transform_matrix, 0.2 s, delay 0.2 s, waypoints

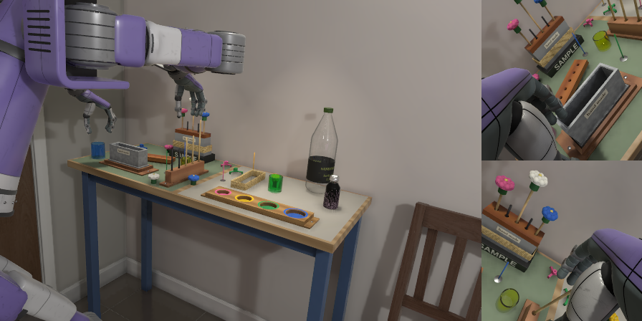R 577 38 215, 0 0 -100, 100 1 0, 55, tips 15 11 124, 21 81 126, 4 81 125, -12 81 122. L 424 297 133, 0 1 -100, -95 31 0, 52, tips 15 -14 124, 21 -80 126, 4 -81 125, -12 -81 122. Base. Camera -348 -807 418, 80 54 -27, 57 -82 7
right matrix: -0.008 1.000 0.001 0.577 1.000 0.008 -0.002 0.038 -0.002 0.001 -1.000 0.215; gripper: 0.055; thumb: 0.015 0.011 0.124; index: 0.021 0.081 0.126; middle: 0.004 0.081 0.125; ring: -0.012 0.081 0.122
left matrix: -0.306 -0.952 0.002 0.424 -0.952 0.306 0.006 0.297 -0.006 0.000 -1.000 0.133; gripper: 0.052; thumb: 0.015 -0.014 0.124; index: 0.021 -0.080 0.126; middle: 0.004 -0.081 0.125; ring: -0.012 -0.081 0.122
base: 0.000 0.000 0.000

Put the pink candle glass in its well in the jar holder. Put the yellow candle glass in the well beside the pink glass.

right matrix: 0.000 1.000 0.001 0.593 1.000 0.000 0.000 0.050 0.000 0.001 -1.000 0.175; gripper: 0.044; thumb: 0.015 0.022 0.123; index: 0.021 0.076 0.125; middle: 0.004 0.079 0.124; ring: -0.012 0.080 0.122
left matrix: -0.268 -0.963 -0.002 0.466 -0.963 0.268 -0.004 0.289 0.005 0.001 -1.000 0.113; gripper: 0.046; thumb: 0.015 -0.015 0.124; index: 0.021 -0.077 0.126; middle: 0.004 -0.077 0.125; ring: -0.012 -0.078 0.122
base: -0.001 0.000 0.000
